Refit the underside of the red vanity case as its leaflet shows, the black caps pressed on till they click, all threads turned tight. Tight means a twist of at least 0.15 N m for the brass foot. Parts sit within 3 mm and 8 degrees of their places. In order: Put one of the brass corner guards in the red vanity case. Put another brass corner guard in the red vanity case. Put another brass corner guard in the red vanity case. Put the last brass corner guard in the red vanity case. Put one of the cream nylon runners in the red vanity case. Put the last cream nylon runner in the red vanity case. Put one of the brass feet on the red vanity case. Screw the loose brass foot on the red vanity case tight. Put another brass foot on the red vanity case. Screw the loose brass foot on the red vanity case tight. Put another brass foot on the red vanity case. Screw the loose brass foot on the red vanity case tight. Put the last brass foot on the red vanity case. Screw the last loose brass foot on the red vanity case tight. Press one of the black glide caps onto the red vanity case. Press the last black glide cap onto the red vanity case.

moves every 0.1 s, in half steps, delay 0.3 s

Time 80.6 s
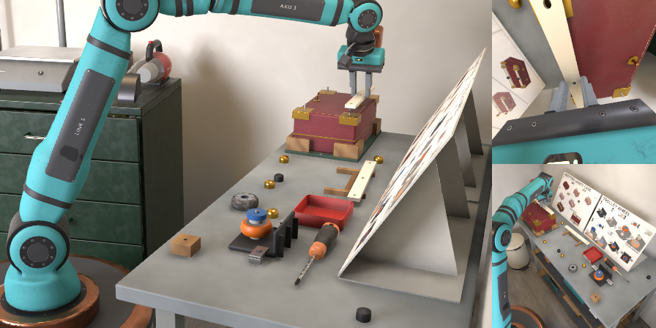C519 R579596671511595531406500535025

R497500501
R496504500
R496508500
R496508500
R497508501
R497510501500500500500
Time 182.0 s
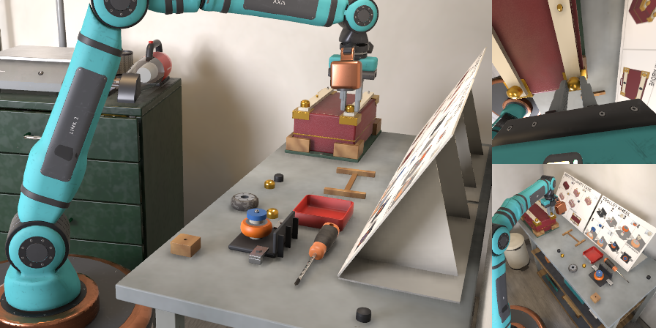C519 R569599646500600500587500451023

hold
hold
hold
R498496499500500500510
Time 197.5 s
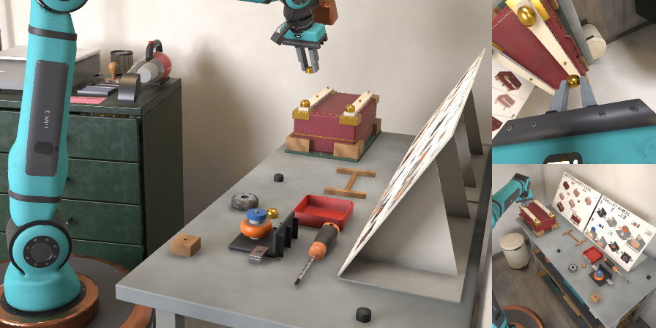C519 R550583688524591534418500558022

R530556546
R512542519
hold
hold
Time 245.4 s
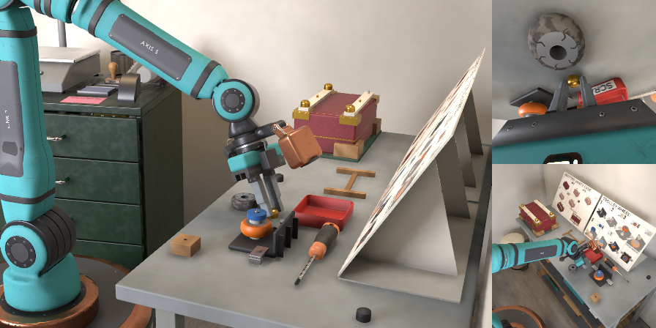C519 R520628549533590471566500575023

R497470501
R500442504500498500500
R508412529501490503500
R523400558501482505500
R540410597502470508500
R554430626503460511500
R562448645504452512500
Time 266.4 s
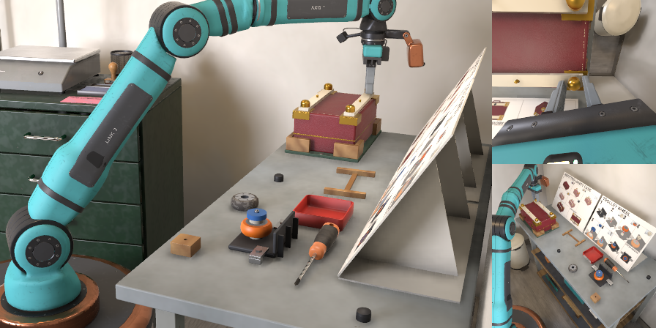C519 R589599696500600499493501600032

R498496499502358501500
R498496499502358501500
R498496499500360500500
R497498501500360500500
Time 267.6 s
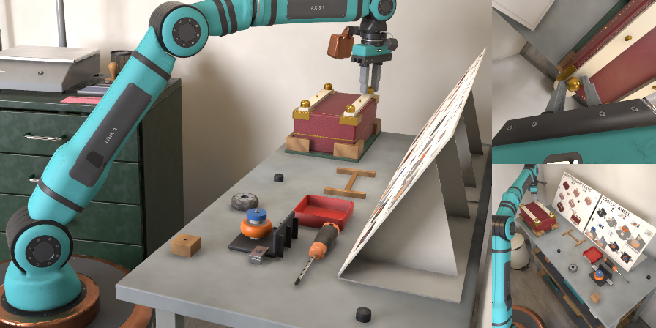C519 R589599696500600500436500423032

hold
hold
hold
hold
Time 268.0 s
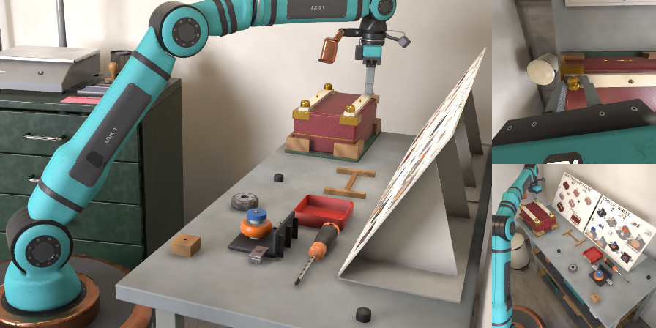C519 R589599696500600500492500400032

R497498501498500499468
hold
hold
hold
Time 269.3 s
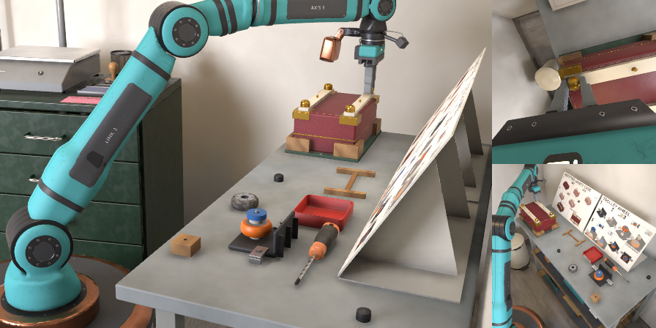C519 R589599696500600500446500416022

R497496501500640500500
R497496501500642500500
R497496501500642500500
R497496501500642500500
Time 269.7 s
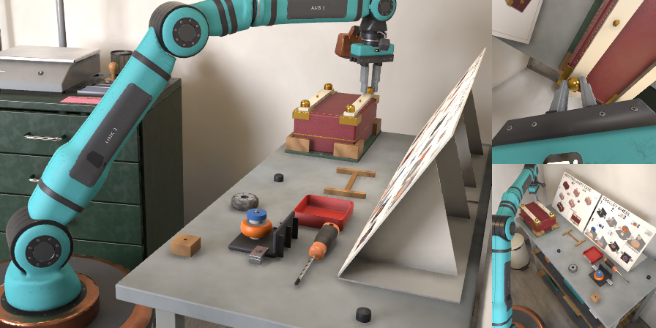C519 R589599696500600500402500479022

R497496501500642500500
R497496501498642499500
R497496501498642499500
R497496501498642499500
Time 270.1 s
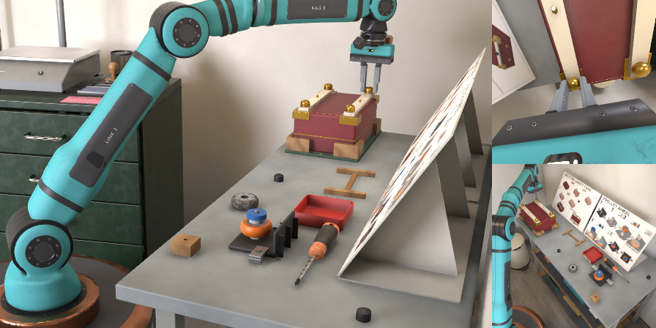C519 R589599696500600500422500563022

R497496501499642497500
R497496501499642497500
R497496501498640499500
R497496501498640499500
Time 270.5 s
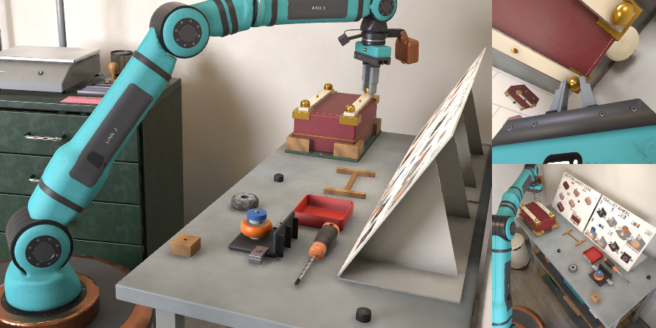C519 R589599696499600500490500600022

R497496501498640499500
R497496501498642499500
R497496501500642500500
R497496501500642500500
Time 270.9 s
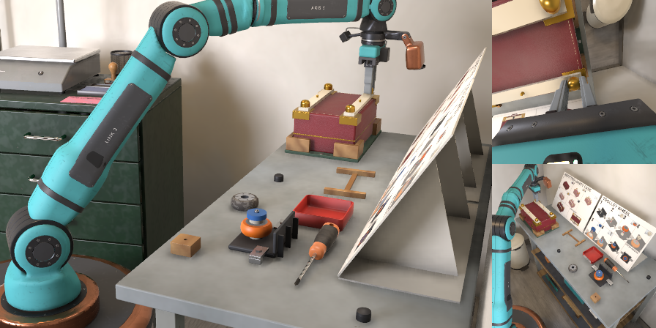C519 R589599696500600500556500583022

R497496501500642500500
R497496501500642500500
R497496501500642500500
R497496501500634500500
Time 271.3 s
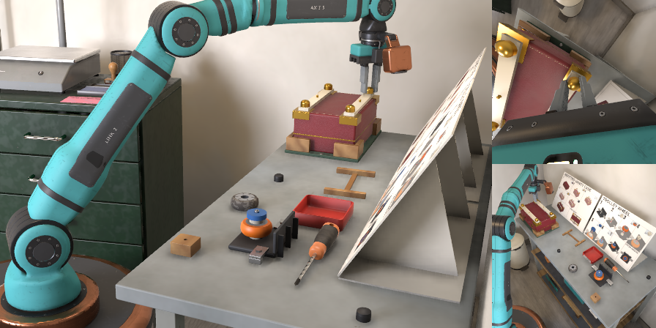C519 R589599696500600500600500509022

R497496501500598500500
hold
hold
hold
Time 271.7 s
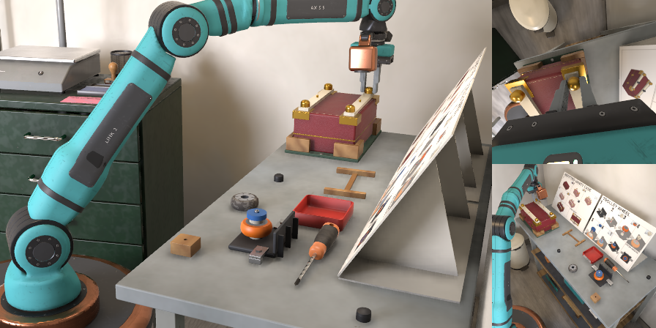C519 R589599696500600500583500444022

hold
hold
R497496501500500500510
hold
hold
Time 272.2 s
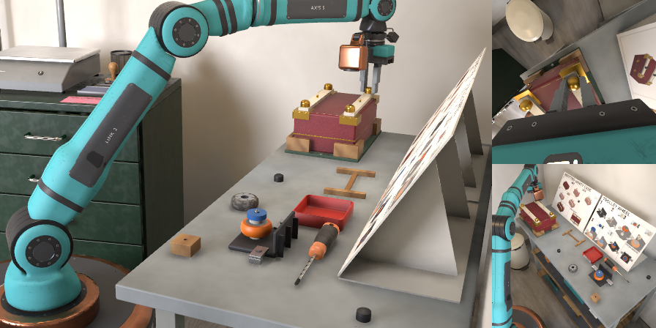C519 R589599696500600500580500440022

hold
R496496500500492500500
R496498500500478500500
R497498501500448500500
R498498499500412500500
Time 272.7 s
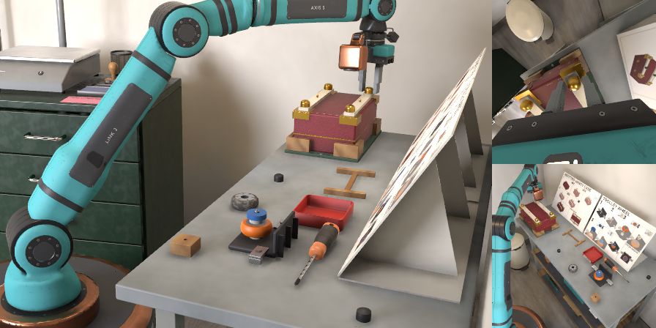C519 R589599696500600500581500441032

R498498499500382500500
R498496499500366500500
R497496501500360500500
R497496501500360500500
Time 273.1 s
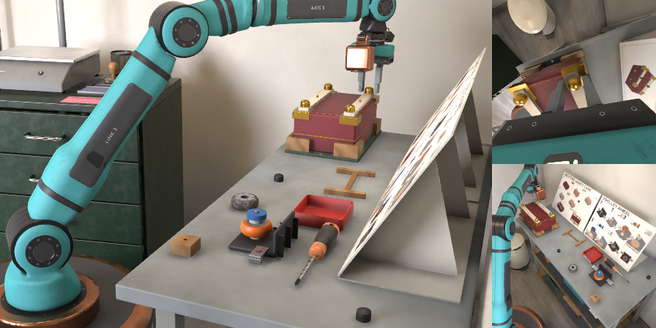C519 R589599696500600500597500477032

R496496500500358500500
R496496500500358500500
R496496500502358501500
R497496501503358499500
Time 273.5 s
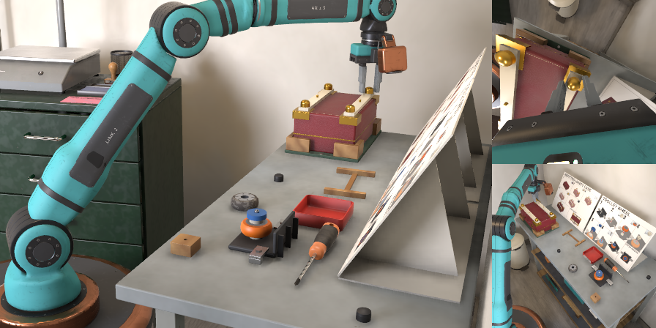C519 R589599696500600499590501544032

R498498499503360499500
R498496499501360498500
R498496499500360500500
R497496501500358500500
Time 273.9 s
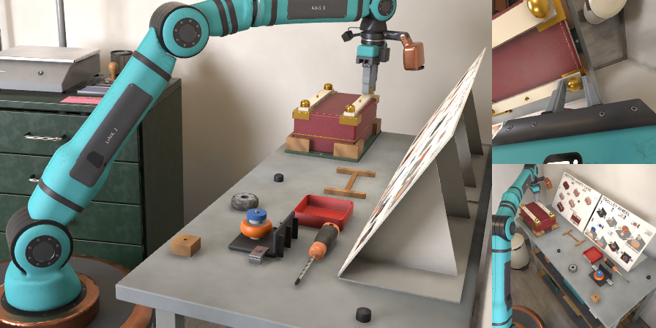C519 R589599696500600500522500597032

R497498501500358500500
R496498500502358501500
R496496500502358501500
R498496499502358501500
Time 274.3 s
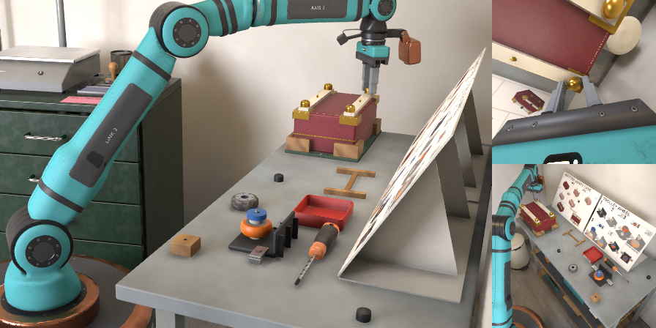C519 R589599696500600499447500585032

R498496499500358500500
R498496499500358500500
R497496501500360500500
R497496501502360501500
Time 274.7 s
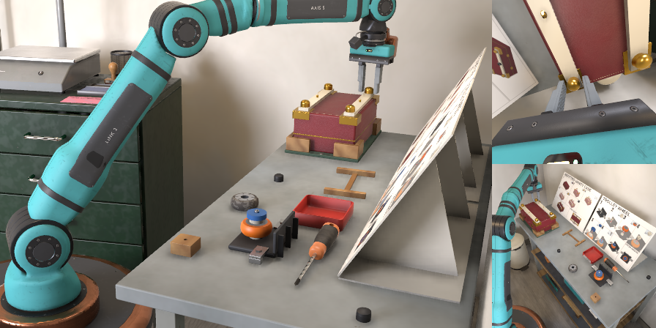C519 R589599696500600500402500521032

R497498501502360501500
R497498501500358500500
R497498501500358500500
R497496501500358500500
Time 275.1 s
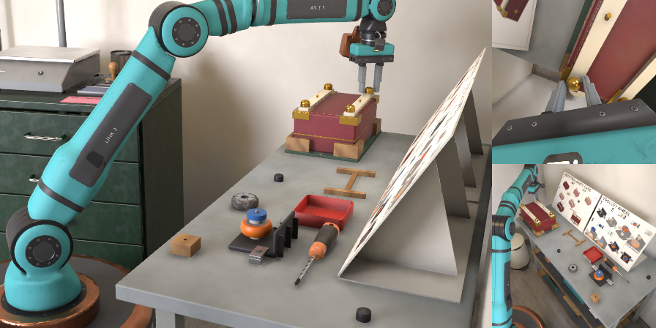C519 R589599696500600500411500454032

R498496499500382500500
R498496499500424500500
hold
hold
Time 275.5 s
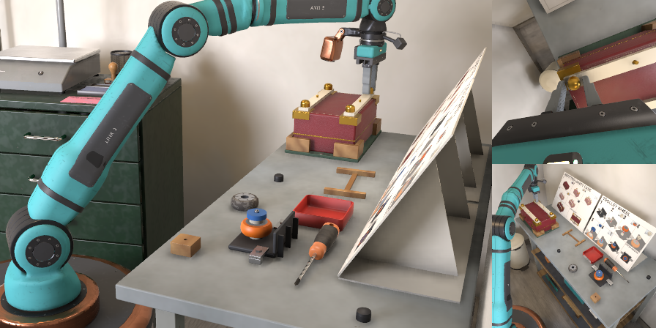C519 R589599696500600500470500405032

hold
hold
R497496501498500499468
hold
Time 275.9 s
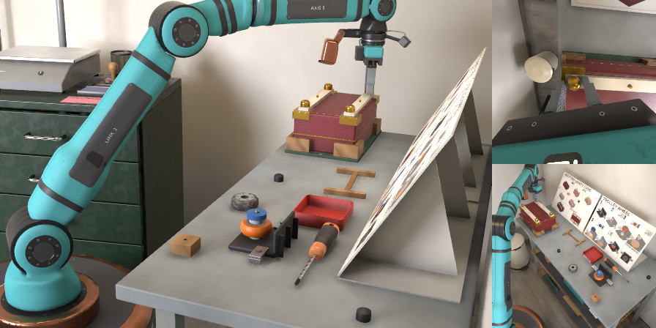C519 R589599696500600500493500400032

hold
R497498501500500500500
R497498501500504500500
R497498501500516500500
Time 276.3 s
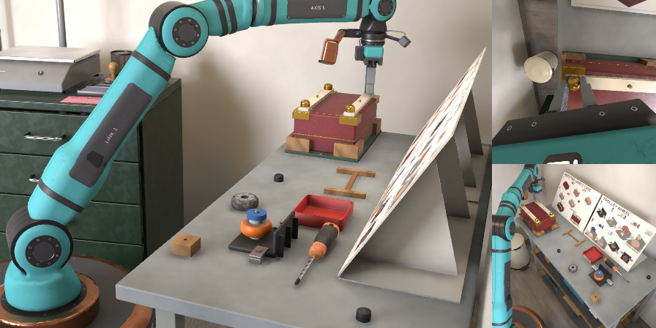C519 R589599696500600500493500400023

R497498501500536500500
R497498501500570500500
R497498501500604500500
R497496501500626500500
R497496501500636500500
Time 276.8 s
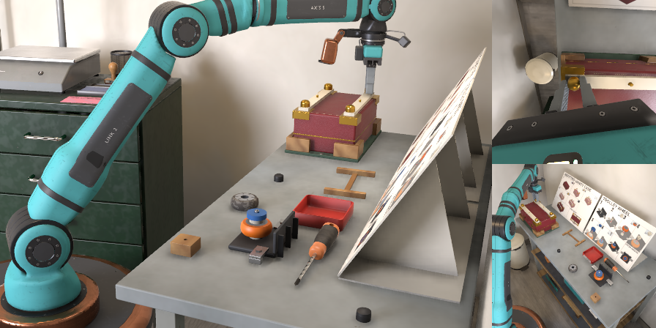C519 R589599696500600500482500402023

R497496501500640500500
R497496501500642500500
R497496501500642500500
R497496501500642500500
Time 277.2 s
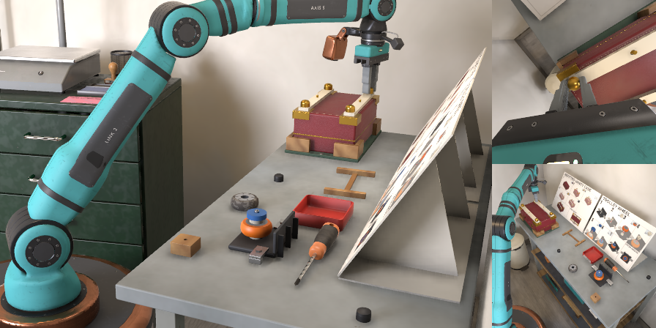C519 R589599696500600500424500435023

R497496501500642500500
R497496501501642498500
R497496501501642498500
R497496501499642497500
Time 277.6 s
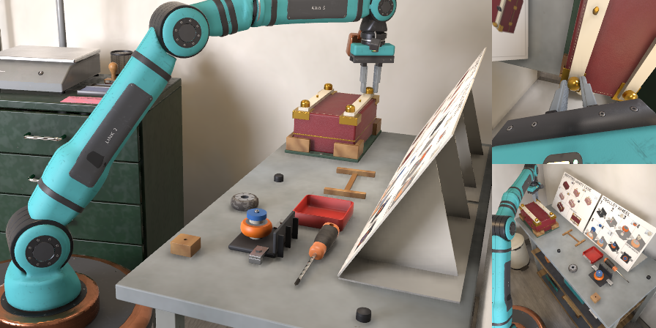C519 R589599696499600500402500518023

R497496501498642499500
R497496501498640499500
R497496501498640499500
R497496501498642499500
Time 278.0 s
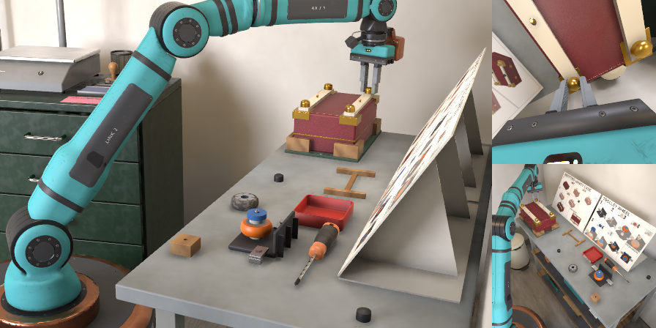C519 R589599696499600500436500577023

R497496501498642499500
R497496501498642499500
R497496501498642499500
R497496501498642499500
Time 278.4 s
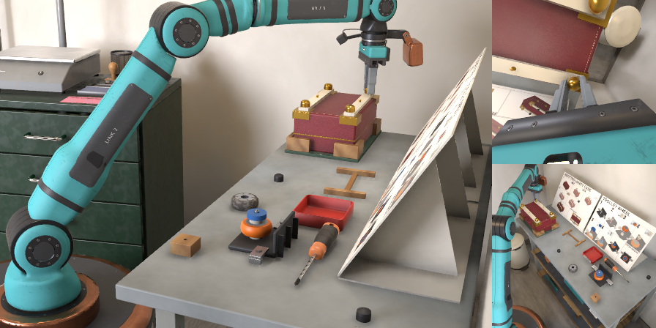C519 R589599696499600501520500598023

R497496501498642499500
R497496501499640502500
R497496501500640500500
R497496501500642500500
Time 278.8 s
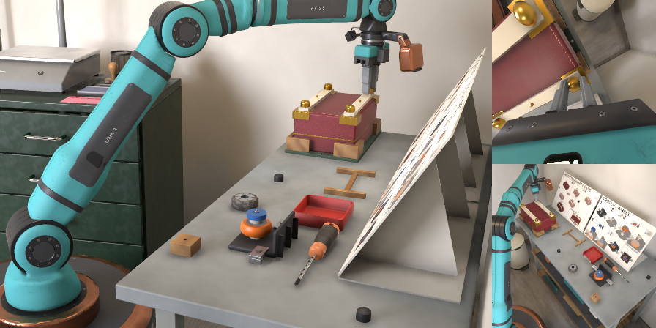C519 R589599696500600500578500563023

R497496501500642500500
R497496501500634500500
R497496501500598500500
hold
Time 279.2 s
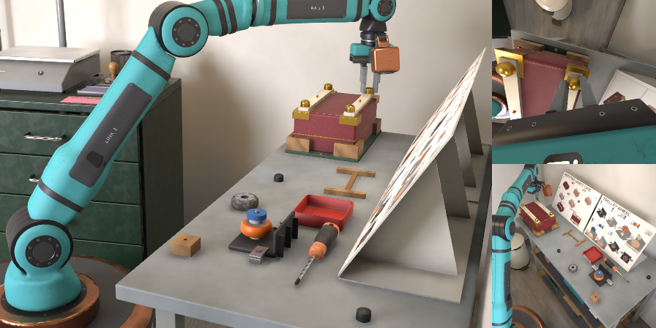C519 R589599696500600500599500489023

hold
hold
hold
hold
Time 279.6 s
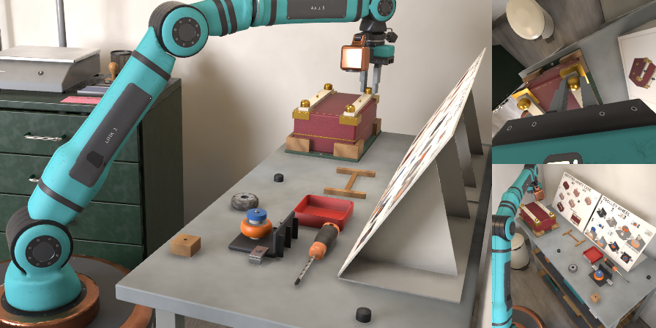C519 R589599696500600500581500441023

R497496501500500500510
hold
hold
hold
R497496498500492500500
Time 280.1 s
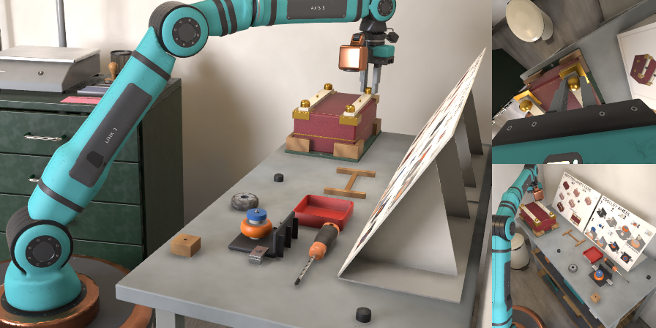C519 R589599696500600500580500440033

R497498498500478500500
R496498500500448500500
R497498501500412500500
R497496501500382500500
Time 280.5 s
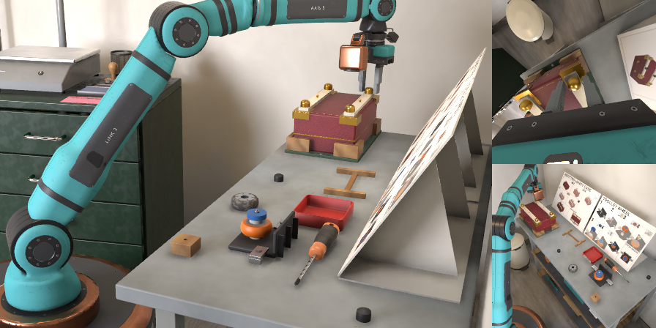C519 R589599696500600500583500444033

R497496501500366500500
R497496501500360500500
R497496501500360500500
R497498501500358500500
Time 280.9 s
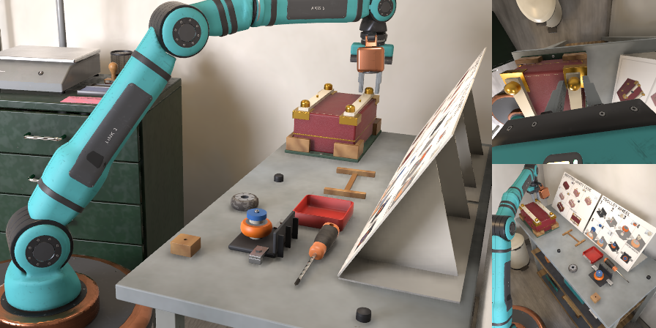C519 R589600696500600500600500506033

R497498498500358500500
R497498498501358498500
R497496498501358498500
R497496501503360499500
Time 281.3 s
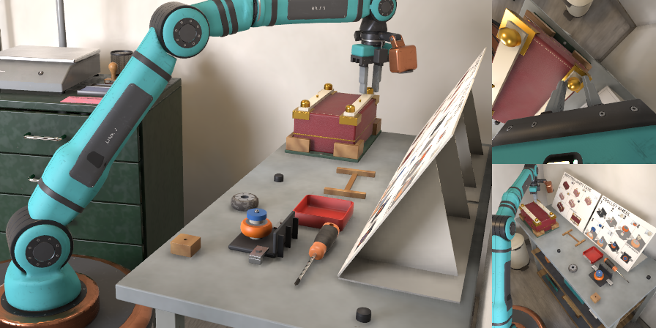C519 R589600696499600499573501568033

R497496501500360500500
R497496501500360500500
R497496501500358500500
R498496499502358501500
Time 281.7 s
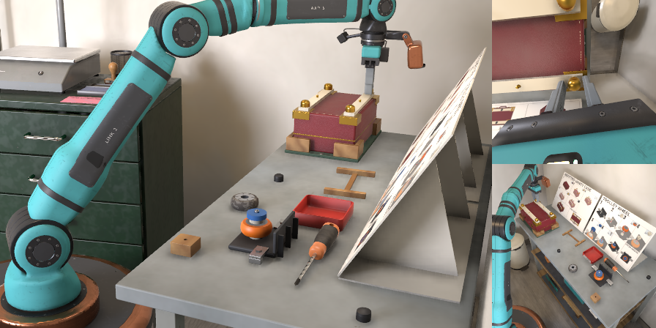C519 R589600696500600499493500600033

R498496499502358501500
R498498499502358501500
R496496500500358500500
R496496500500358500500
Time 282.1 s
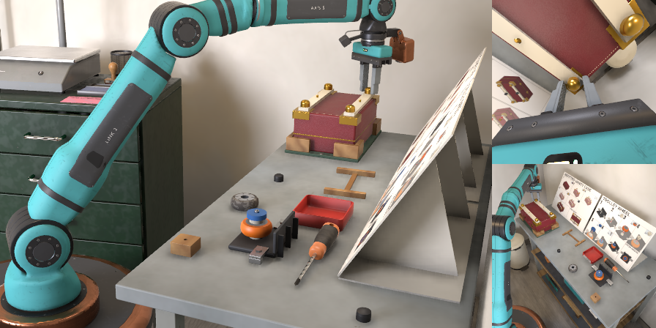C519 R589600696500600500431500572033

R497496501500358500500
R498496499502360501500
R498498499502360501500
R498498499500360500500
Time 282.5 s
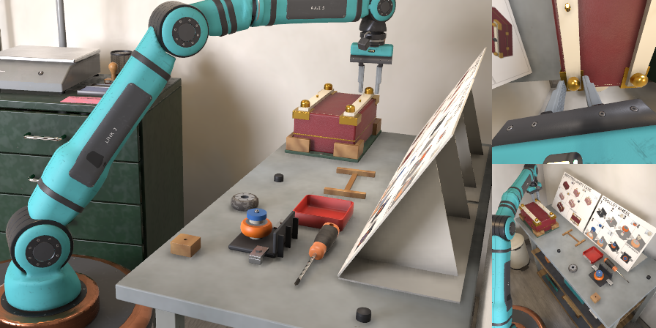C519 R589599696500600499400500501033

R497496501500358500500
R497496501500358500500
R497496501499358502500
R497498501499382502500
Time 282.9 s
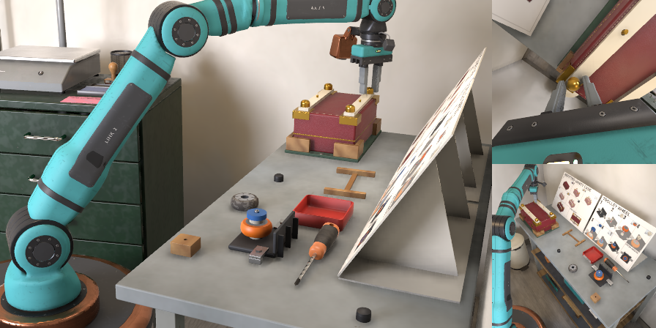C519 R589600696500600500436500423033

R497498501500424500500
hold
hold
hold
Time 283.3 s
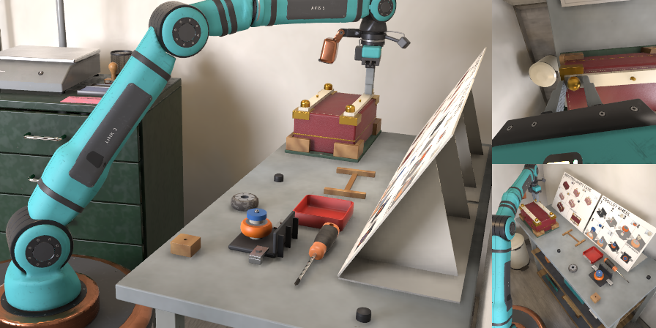C519 R589600696500600500488500401033

hold
R497496501500500500467
hold
hold
hold
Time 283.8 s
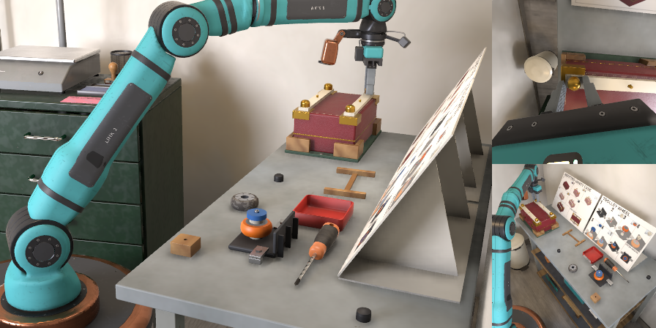C519 R589600696500600500493500400029

R498496499500502500500
R498496499500516500500
R498496499498536499500
R497496501498570499500
R497496501498602499500
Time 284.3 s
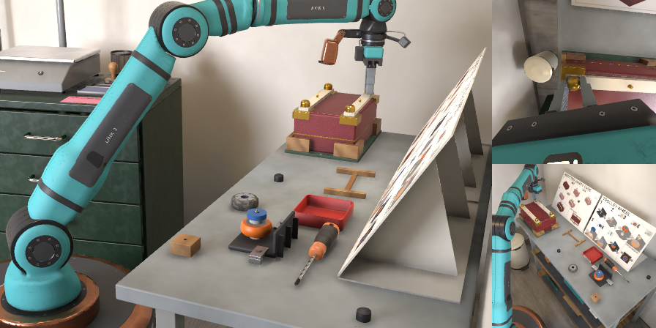C519 R589600696500600500493500400023

R497496501500624500500
R497496501500634500500
R498496499500636500500
R498496499500638500500
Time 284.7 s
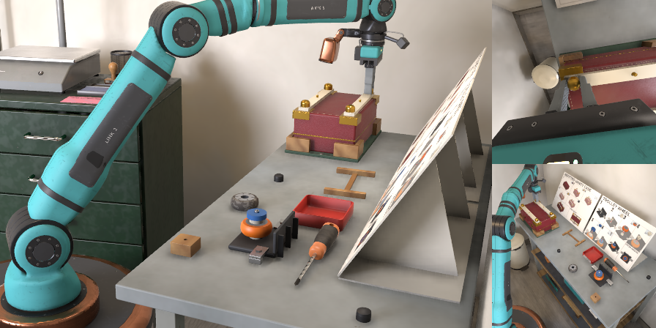C519 R589600696500600500447500415023

R498496499500638500500
R497496498500638500500
R497496498500638500500
R496496500500638500500
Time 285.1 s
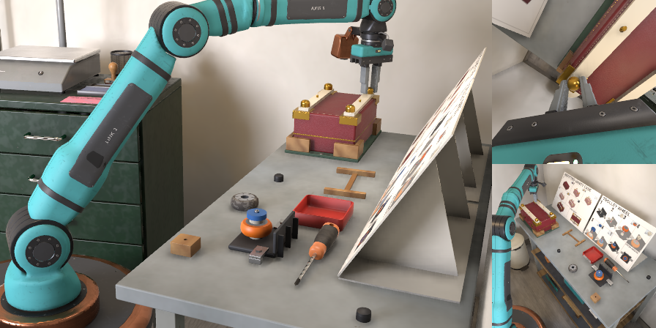C519 R589600696500600500406500467023

R496496500498638499500
R496496500498638499500
R496496500498638499500
R496496500498638499500
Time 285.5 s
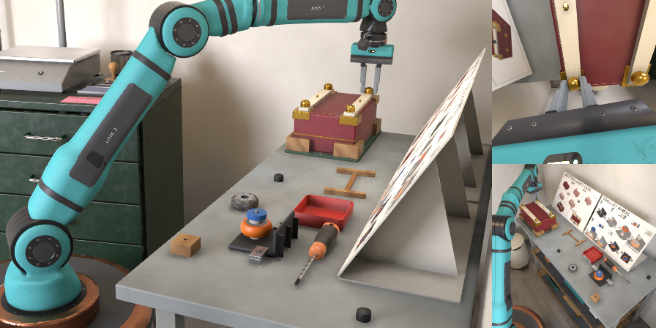C519 R589600696500600500414500551023

R496496500498638499500
R496496500498638499500
R496496500498638499500
R496496500498638499500
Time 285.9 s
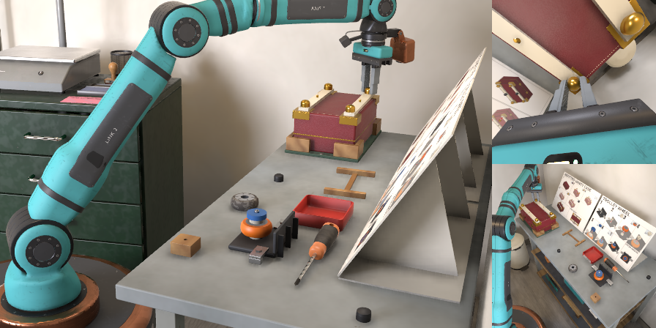C519 R589600696500600500474500596023

R496496500500638500500
R496496500499634502500
R496496500499618502500
R496496500499598502500
